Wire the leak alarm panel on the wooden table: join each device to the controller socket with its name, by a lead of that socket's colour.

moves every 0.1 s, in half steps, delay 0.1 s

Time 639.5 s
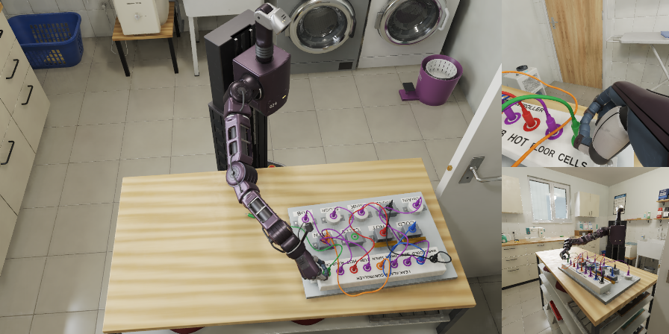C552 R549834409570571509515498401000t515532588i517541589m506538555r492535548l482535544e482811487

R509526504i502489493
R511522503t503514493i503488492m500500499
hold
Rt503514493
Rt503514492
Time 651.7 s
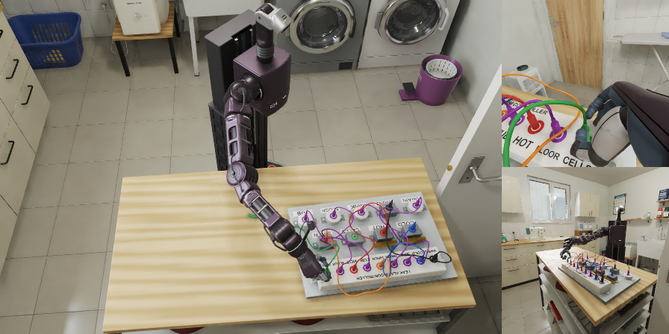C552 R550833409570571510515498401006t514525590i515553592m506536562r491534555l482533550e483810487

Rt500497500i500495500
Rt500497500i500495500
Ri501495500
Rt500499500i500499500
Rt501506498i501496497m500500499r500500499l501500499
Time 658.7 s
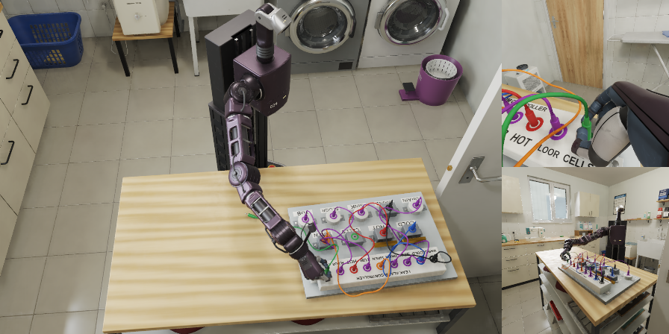C552 R551835409570571510515498401001t515527590i516545592m506537553r491535548l482534543e484811487

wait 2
R501498506
R502498508
hold
R501502506
R500504504
R500506504
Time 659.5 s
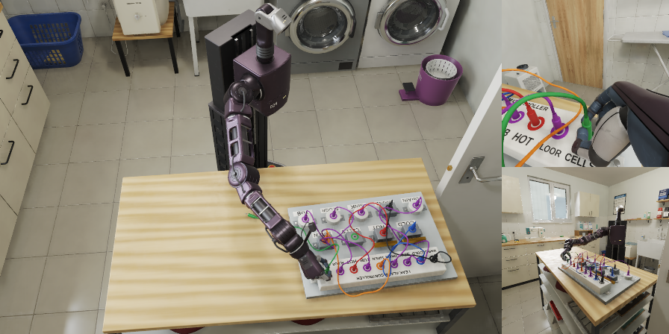C552 R551835410570571509515498401001t514527590i516545591m506537553r491535548l482534543e484812487

R499506503502500499500t501511495i502489493m500501499r500501499l500501499
Rt502513494i503487492
Rt502515492i503486490
Rt502517491i503484488r500501500
Rt503519490i504483487
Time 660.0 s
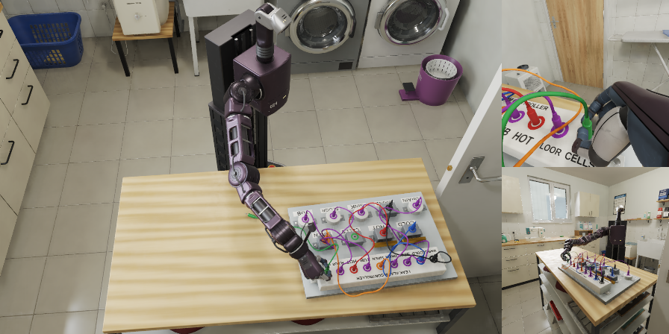C552 R551836410570571510515499401001t514527589i516544591m506538552r491536547l482535542e484812487

R502504503t503519490i504482486
R497502502t503519490i504484488
R498504504t503519489
R499506503i504484486
R498508501t503521487i504483485
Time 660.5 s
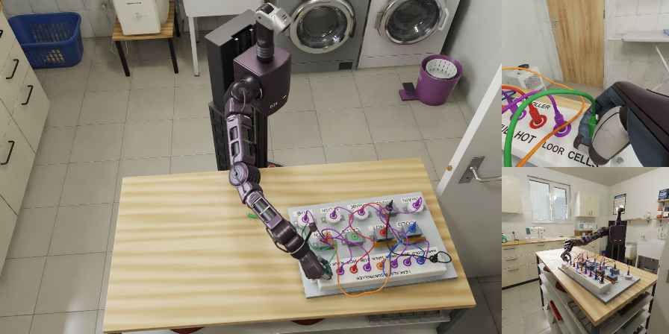C552 R552836410570571510515499401000t515532589i517540590m506538552r491536547l482535542e484812487

Ri504482484
hold
Rt504521486i505482483
Rt504521485
hold
R497498502t502515490i503488489m500499502r500500501l500500501
R496496500t501503497i500502497m500497505r500498503l500499502
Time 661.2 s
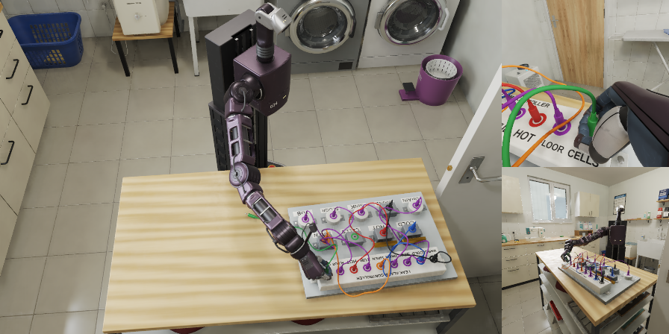C552 R552837410570571510515499401000t515533590i516540591m506538552r491536547l482535542e484813487

Rt500493500i498513500m500499506r500498505l501498506
Rt500492501i498514501m499500509l501498504
Rt499492501i498512501m499501508l500499502
Rt499495500i499505500r500500502l500500501
R498496504t500499500i500501500m500500501l500500501
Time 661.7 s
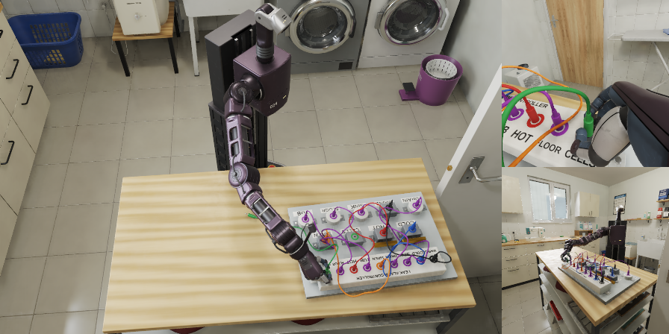C552 R551837410570571510515499401008t515525591i515554591m505537562r492534552l482533547e484812487

R493492504r500500502
R492486502r500500502l500500501
R492480502l500500501
R495474503l500500501
R498472504r500500501
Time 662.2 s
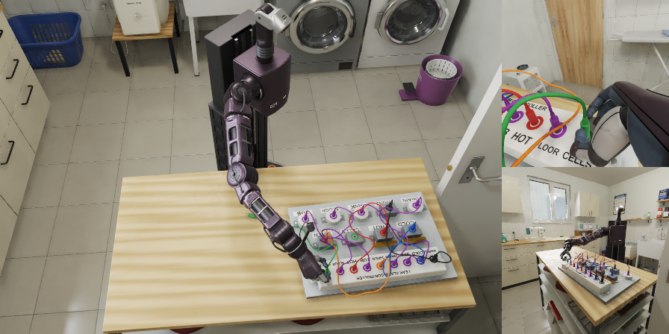C552 R550834410570571510515499401008t515524591i515554592m505537563r492534555l482533549e483812487

R498480504l501500501
hold
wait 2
R498498501t500504500i501495500
hold
R497496502t500504500i500495500
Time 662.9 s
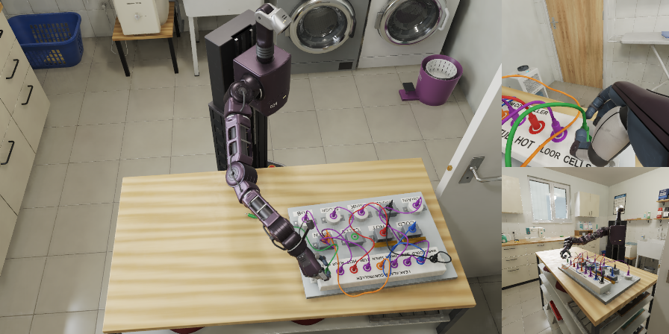C552 R550832410570571510515499401007t515525591i515554592m505536562r492534556l482533550e482811487

Ri500495500
Ri500495500
Rt500502500i501495500
Rt500503500i501495500
Rt500504500i500499500
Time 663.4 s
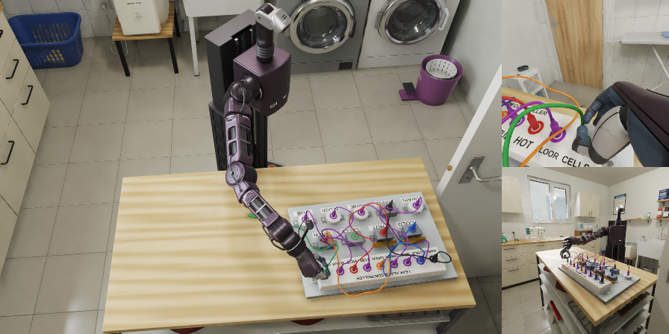C552 R549831410570571510515499401000t515529591i516546592m505536562r492534556l482533550e482811487

Rt500504498i500496498
Rt501511493i502489492m500500498r500500498l500500498
Rt502517488i504483487m500500497
Rt503519487i505482486r500500497
Ri504482486m500500497l500500498
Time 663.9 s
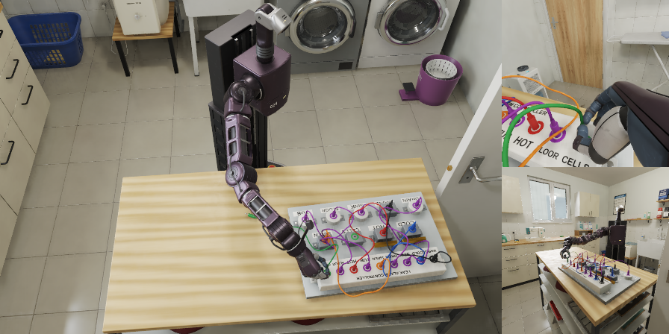C552 R549831410570571510515499401000t515530591i516545592m505536561r492534554l482533548e482811487

Rr500500498
Rm500500497r500500498l501500498
R502498503r500500498l501501498
R505498504
R508500505m500500497r500500498l500500498
R505504504
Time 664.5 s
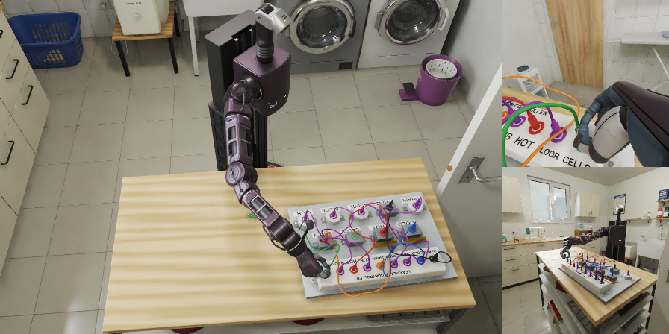C552 R550831410570571510515499401000t515534590i516541590m505536556r492534551l483534545e482811487

R503508505t502515491i503486490r500500498l500500498
R503512505t502516490m500501498r500501498
R503508505i503485489l500501499
Rt503517489
R505502504r499501499
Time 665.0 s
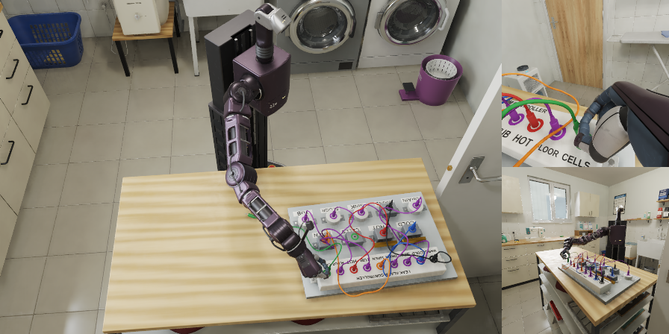C552 R549833410570571510515499401000t515534590i516542591m505538553r492535548l482534543e482811487

Rl500501500
hold
Rr500501500
R503498505t501511493i502491493m500500502r500500501l500500501
R502496503t500500498i500503499m500500505r500499503l501499503
R502496503t499492501i498511501m500499509r500499505l501497505
R502496503t500491502i498512502r500499504l501498505
R500494504t500491502l500499504
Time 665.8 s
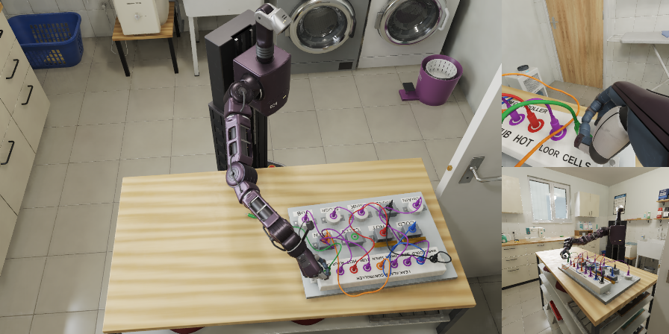C552 R550833410570571510515499401000t514532589i516548591m505537559r491535551l482533546e482811487

R500492504t500494501m500500502r500500502
R499492503t500498500i500501500
R501496502r500500502l500500501
hold
R502498503
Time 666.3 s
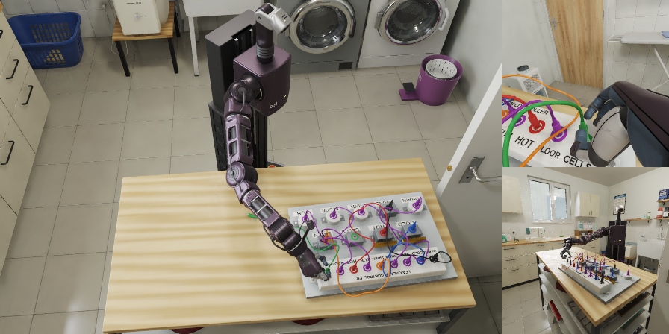C552 R550832410570571510515499401008t514524591i515554592m505536562r491534554l482533550e482811487

Rr500500501
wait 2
Rt500505500i500495500
R500496504
Ri501495500
Ri501494500
Ri501495500
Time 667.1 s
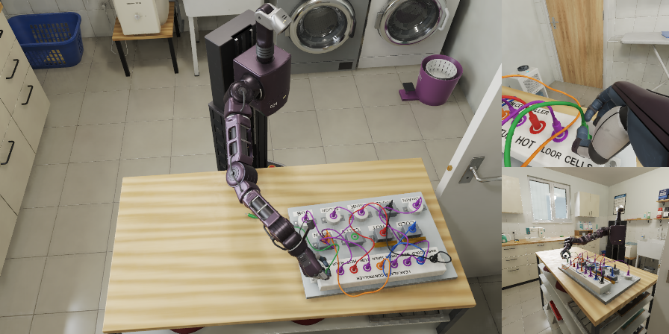C552 R550832410570571510515499401001t514529591i515550592m505536562r491534555l482533550e482811487

Rt500502500i500494499
Rt500504500i500499500
Rt501502498i501497498
Rt501509494i502490493m500500498r500500498l500500498
Rt503516490i504483488m500500497l501500498
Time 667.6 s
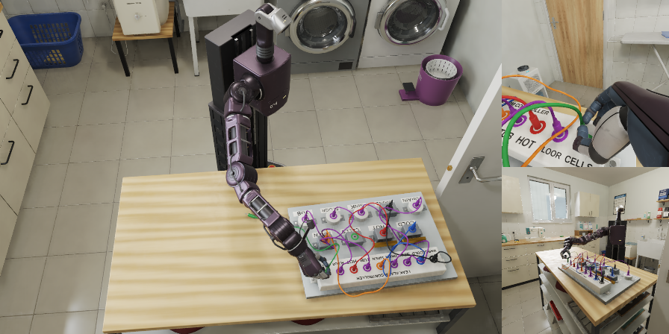C552 R550832410570571510515499401000t514530591i516546593m505536562r491534555l482533550e482811487

Rt503518488i504482486r500500498
Rm500500497r500500498l501501498
Rt503519488m500500497r500500498
Rr500500498l500500498
Rm500500497r500500498l500500498
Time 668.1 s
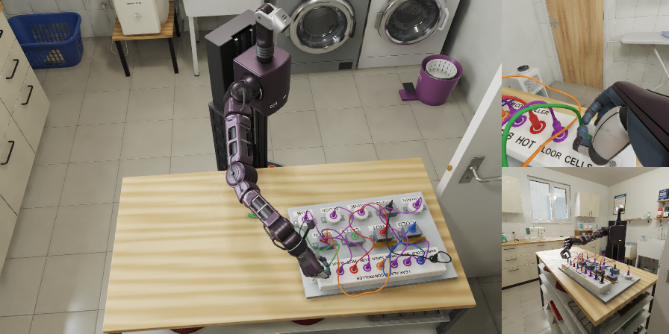C552 R550832410570571510515499401000t515530591i516545592m506537558r492534552l482534547e482811487

R501500502
R501502502m500500497r500500498l500500498
R499504503
R499508503m500501498r500501498l500501498
hold
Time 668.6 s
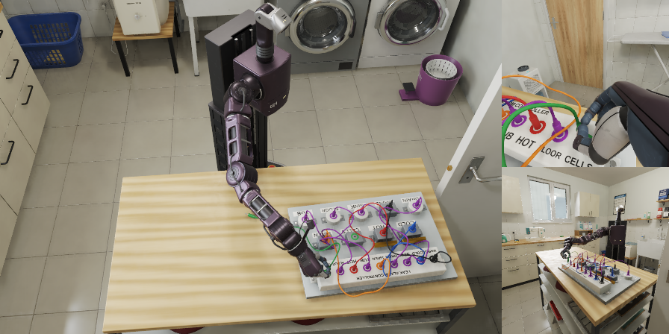C552 R550832410570570510515499401000t515531591i516543591m506537554r492534549l482533544e482811487

R501508502i504484488r500501498
hold
hold
R501504502t501514491i503488492r500501500
R501498502t500505498i501496498
Rt500499500i500501500r500500501
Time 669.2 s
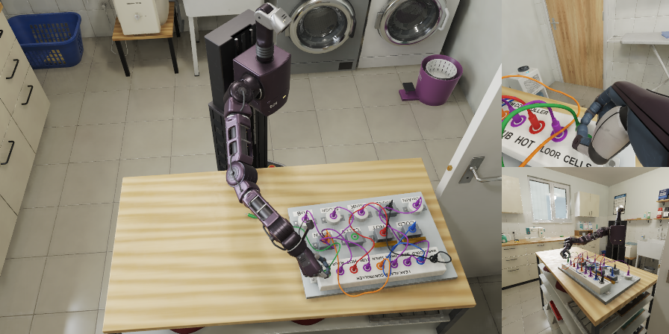C552 R550832410570570510515499401000t515530591i516543591m506538553r492536547l482535543e482811487

Rt500497500i500503500r500499500
R503498505t500494500i499505500
R505498504t499492500i498511500m500499504r500500502l500500502
Rt499496500m500499506r500498503l500499503
Rt499499500m500499506r500499505l500499505
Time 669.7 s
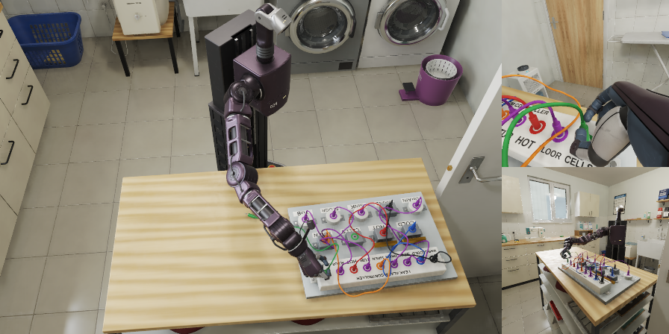C552 R550832410570571510515499401007t515524591i515551591m506537555r492535549l482534544e482811487

Rt500501500i500501501m500500505
Rm500500504r500500503
Rl500500501
Rt500505500i501495500r500500503l501499502
R502500503i501495500r500500502
Ri501495500
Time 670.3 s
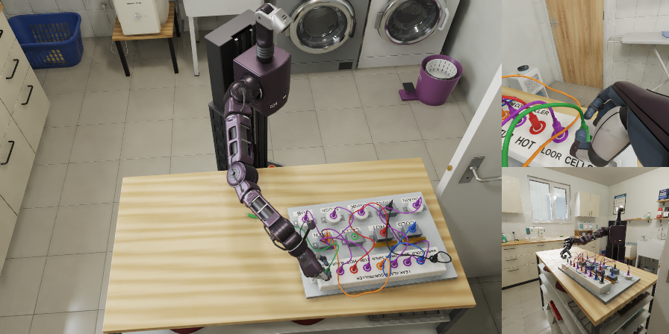C552 R550832410570571510515499401007t515525591i515553592m506536562r492534554l482533549e483811487

Ri500495500
R501498502i500495500
Rt500502500i500495500
Rt500502498i500497498
Rt501509495i502491494m500500498r500500498l500500498
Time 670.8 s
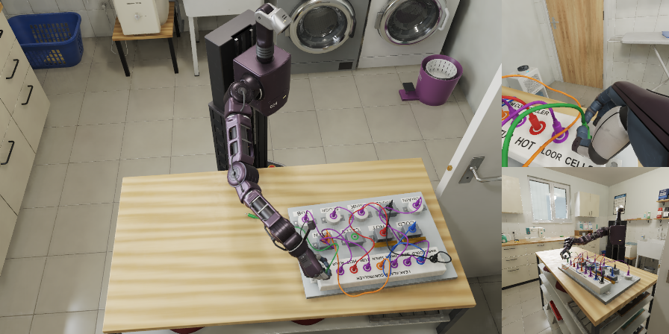C552 R551832410570571510515499401000t515529591i515546593m506536562r492534555l482532550e483811487

Rt501509495i502491494m500500497
Rr500500497l501500498
Rm500500497l501500498
Rm500500497r500500498
Rr500500498l500500498
Rm500500497r500500498l500500498
hold
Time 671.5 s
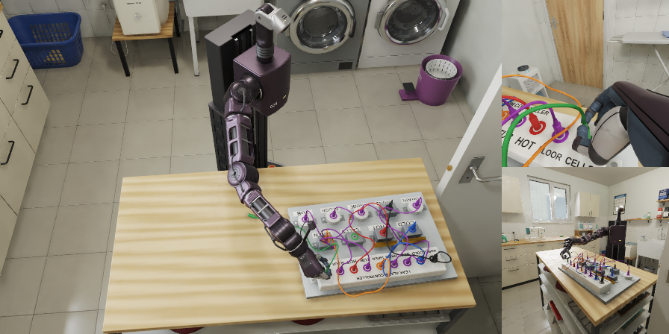C552 R551832410570571510515499401000t515530590i516545592m506536557r492533551l483533546e483811487

Rm500500497r500500498l500500498
hold
hold
Rm500501499r499501499l500501499
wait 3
Rr500501499l500501499
hold
hold
R500498504
R500500507
R500502507
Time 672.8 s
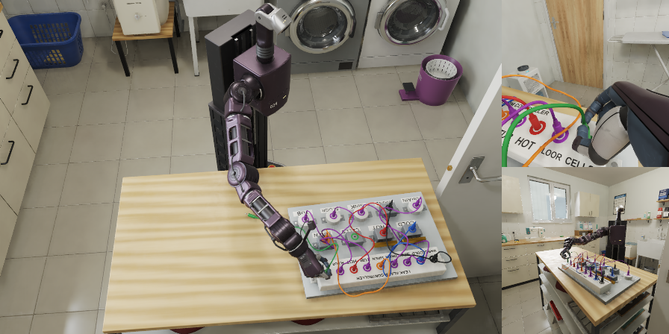C552 R551832410570571510515499401000t515530590i516545592m506537553r491535548l482534543e483811487

R500504504
R499506503t501509495i502490494r500501499l500501500
R499508503t501511494i502489493
Rt501513494i502487492
Rt502514493i503487491
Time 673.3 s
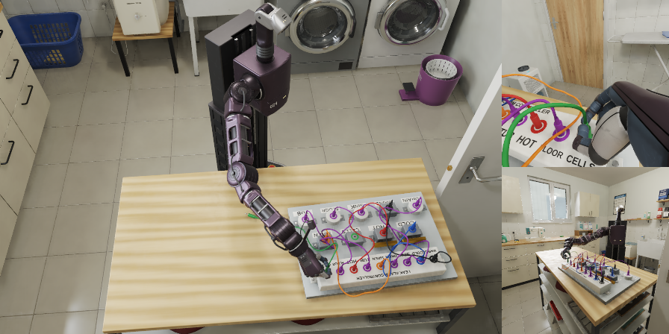C552 R551833410570570510515499401000t515531589i516544591m506537553r492536547l482535543e483811487

Rt502515492i503486490
Rt502517491i503484489
R501506502
R501502502t501514492i503487490r500500501
R500496500t500506497i501496496m500499504r500499503l501498502
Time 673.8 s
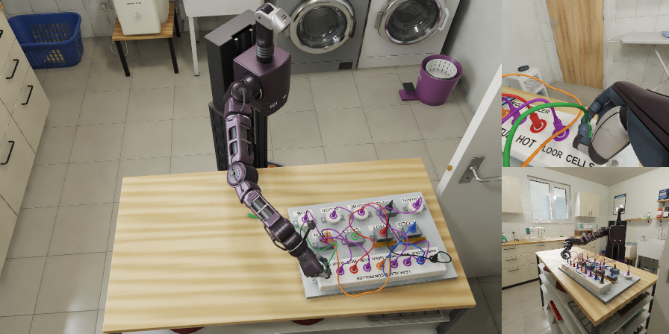C552 R551833410570570510515499401000t515532589i516544591m506537553r492536547l482535543e483811487

R498492501t499496501i499506500m499501506r500498507l500499504
Rt499493502i498510501m499499508r500499505l500498504
Rt499492502i498510501m500498504l500499503
Rt500495501m500499503r500500502
R499498503t500498500i500502500m500500502l500500501
